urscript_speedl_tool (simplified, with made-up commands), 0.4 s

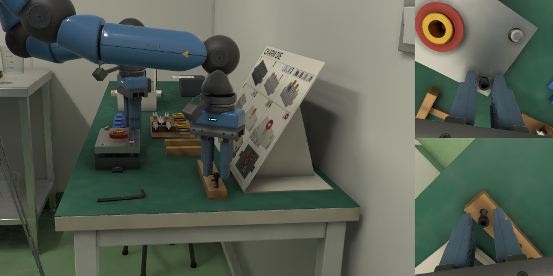R 26 307 903, 1 100 0, -92 0 39, 25. L -183 288 1202, 0 100 0, -47 0 89, 21. Base. Camera 361, 1 26 97, 100 -2 0

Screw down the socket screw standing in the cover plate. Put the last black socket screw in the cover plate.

right: speedl(in_tool([0.000, 0.000, 0.001, 0.00, 0.00, 0.00]), a=5)
right: rq_move(254)
left: speedl(in_tool([0.000, 0.000, 0.001, 0.00, 0.00, 0.00]), a=5)
left: rq_move(255)
set_base([0.000, 0.000, 0.000])
